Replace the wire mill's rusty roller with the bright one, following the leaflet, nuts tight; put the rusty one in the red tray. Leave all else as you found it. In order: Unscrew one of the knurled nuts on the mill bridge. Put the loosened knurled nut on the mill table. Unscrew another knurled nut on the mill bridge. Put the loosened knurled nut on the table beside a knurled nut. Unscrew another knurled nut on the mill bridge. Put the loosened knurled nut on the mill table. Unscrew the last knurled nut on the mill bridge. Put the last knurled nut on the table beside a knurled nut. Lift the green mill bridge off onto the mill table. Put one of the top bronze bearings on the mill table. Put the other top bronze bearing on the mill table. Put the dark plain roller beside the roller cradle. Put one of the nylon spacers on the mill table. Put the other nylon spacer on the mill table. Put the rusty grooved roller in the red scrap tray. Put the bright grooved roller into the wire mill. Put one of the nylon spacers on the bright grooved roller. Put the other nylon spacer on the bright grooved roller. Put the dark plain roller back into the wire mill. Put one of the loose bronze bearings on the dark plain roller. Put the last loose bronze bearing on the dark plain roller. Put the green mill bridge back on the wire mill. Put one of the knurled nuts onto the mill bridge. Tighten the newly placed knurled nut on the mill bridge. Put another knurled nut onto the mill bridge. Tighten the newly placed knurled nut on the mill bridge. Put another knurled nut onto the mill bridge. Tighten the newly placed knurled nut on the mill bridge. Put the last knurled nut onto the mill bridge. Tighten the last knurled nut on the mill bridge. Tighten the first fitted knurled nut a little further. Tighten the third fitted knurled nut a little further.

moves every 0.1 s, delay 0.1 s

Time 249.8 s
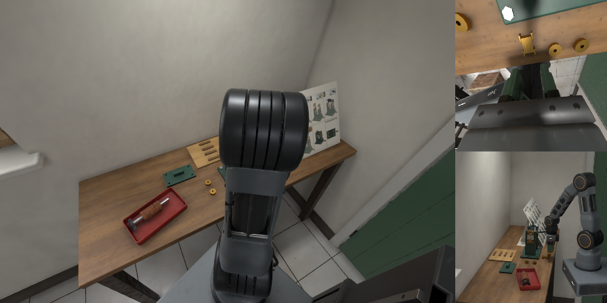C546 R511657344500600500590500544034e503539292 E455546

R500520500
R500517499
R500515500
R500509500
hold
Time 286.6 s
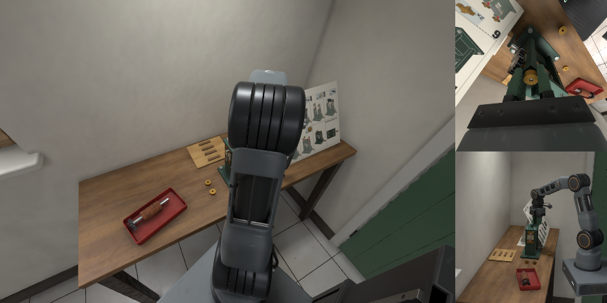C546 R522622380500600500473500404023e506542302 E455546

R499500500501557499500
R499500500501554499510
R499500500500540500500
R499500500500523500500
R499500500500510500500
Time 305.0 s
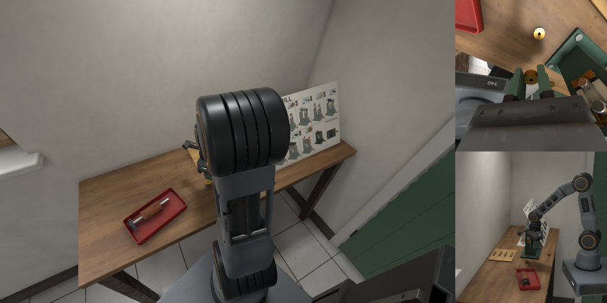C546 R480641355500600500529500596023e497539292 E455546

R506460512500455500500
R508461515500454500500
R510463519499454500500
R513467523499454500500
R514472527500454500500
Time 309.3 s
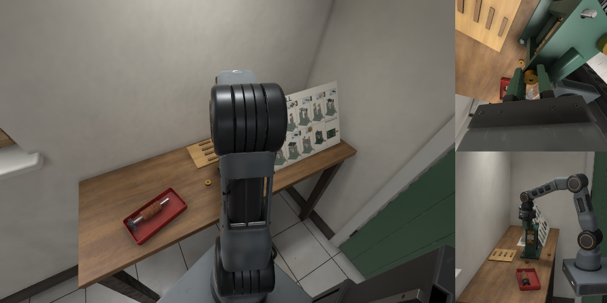C546 R494621380500600500591500459023e499541301 E455546

R500501500500556500500
R500501500500557499500
R500501500500557499500
R500501500500556499500
R500501500500556499500
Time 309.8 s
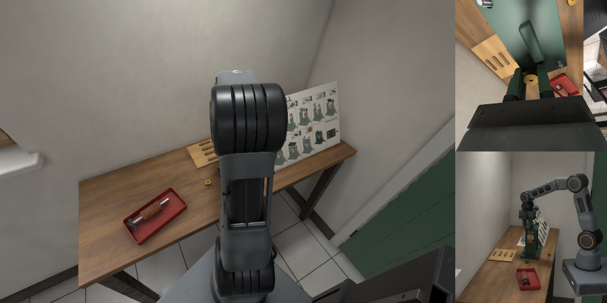C546 R494621380500600500511500401023e500541300 E455546

R500501500500557499500
R499501500501557499500
R499501500501556499500
R499501500501553500510
R499501500500539500500
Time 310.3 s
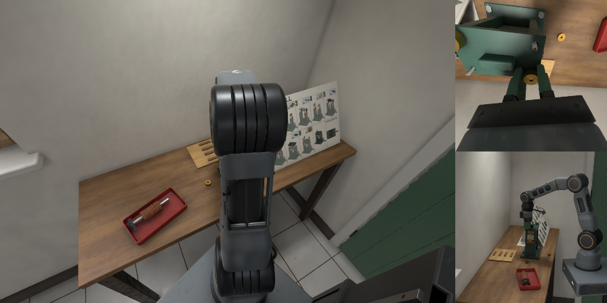C546 R494621379500600500420500440023e499541300 E455546

R499501500500523500500
R499501500500510499500
hold
R500500500500500500500
hold
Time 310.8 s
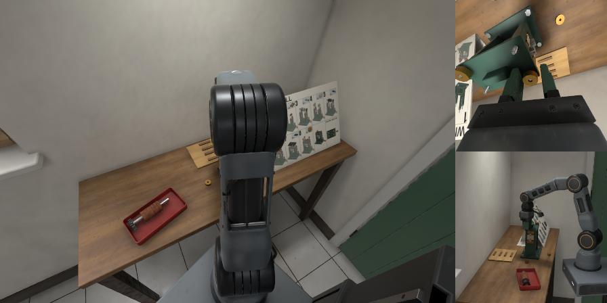C546 R494622379501600500403500477033e499541300 E455546

hold
hold
R500500500500477500500
R500500500500454500500
R500500500500444500500
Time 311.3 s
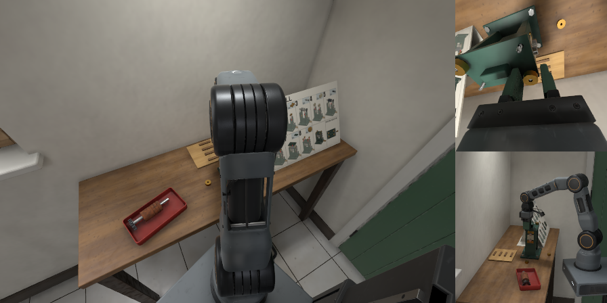C546 R494622379500600500410500456033e499541300 E455546

R500500500500443501500
R500500500499443501500
R500500500499444500500
R500500501500444500500
R500500500500443500500
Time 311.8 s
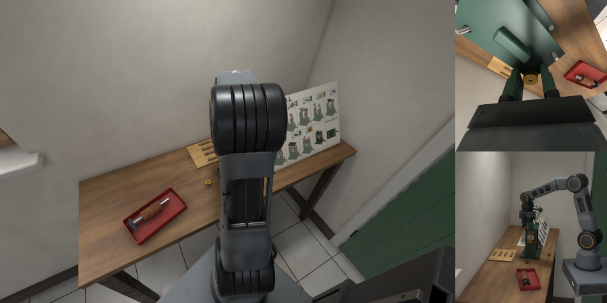C546 R494622379500600500493500400033e499541300 E455546

R501500500500443500500
R500500500500444500500
R500500500499444501500
R500500500499444500500
R500500500500443500500
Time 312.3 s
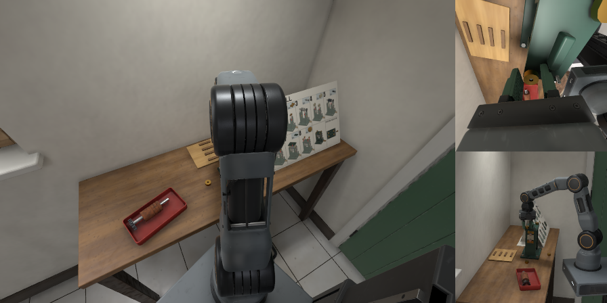C546 R494622379500600500582500443033e500541300 E455546

R500500500500443500500
R500500500499444500500
R500500501499444500500
R500500500500443501500
R500500500500443501500
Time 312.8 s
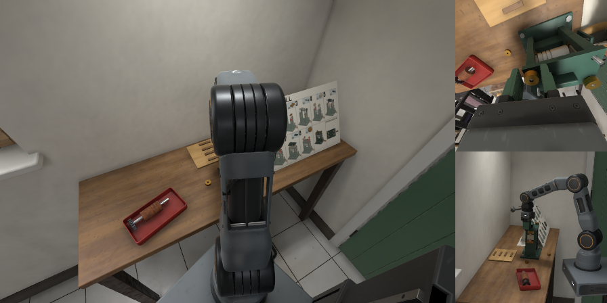C546 R494622380500600500591500543033e499541301 E455546

R500500500500444500500
R500500500500444500500
R500500500500444500500
R500500500500443500500
R500500500499443500500
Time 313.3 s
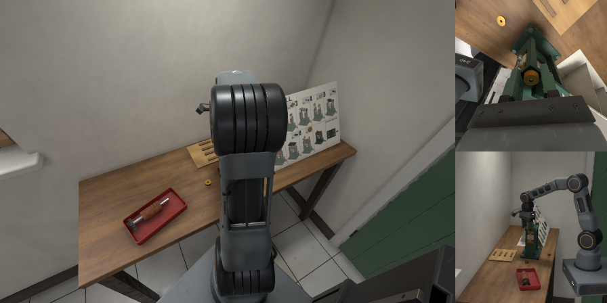C546 R494622380500600500509500600033e499541300 E455546

R500500500499444500500
R500500500500444500500
R500500500500443500500
R500499500500443500500
R500500500500446501467
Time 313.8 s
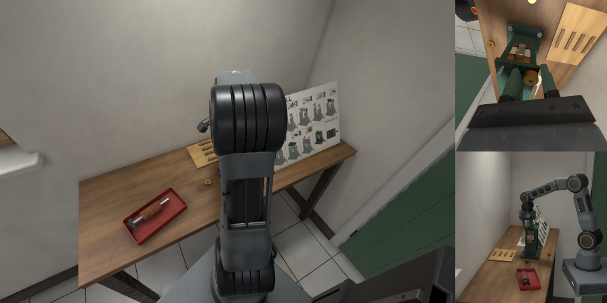C546 R494622380501600500419501558033e499541300 E455546

R500500500500461501500
R500500500500478500500
R500500500500490500500
R500500500
hold
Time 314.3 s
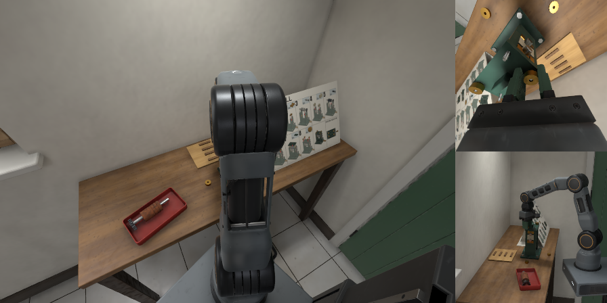C546 R494622380500600500401500511024e499541300 E455546

hold
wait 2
R500500500500524500500
R500500500500547500500
R500500500500556500500
R500500500500556499500
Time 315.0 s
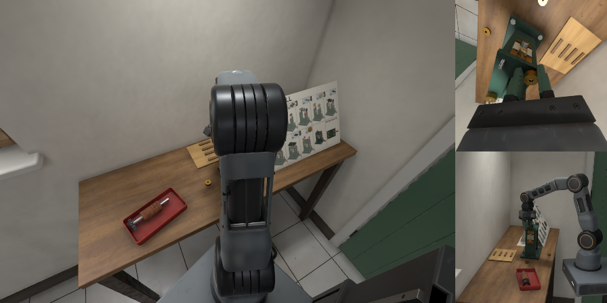C546 R494622379500600500415500552023e500541300 E455546

R500500500500556499500
R499500500500556499500
R499500500500557499500
R500500500500557500500
R500500500500556500500
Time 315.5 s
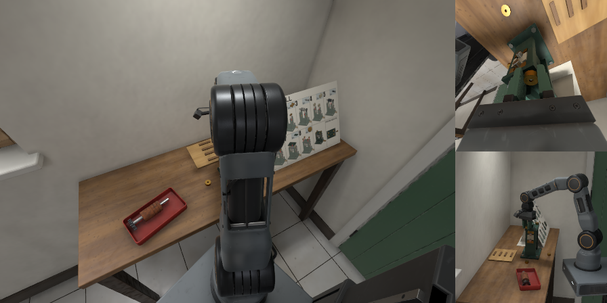C546 R494622379500600500502500600023e499541300 E455546

R500500500500556500500
R499500500500557499500
R499500500500557499500
R499500500501556499500
R500500500501556499500
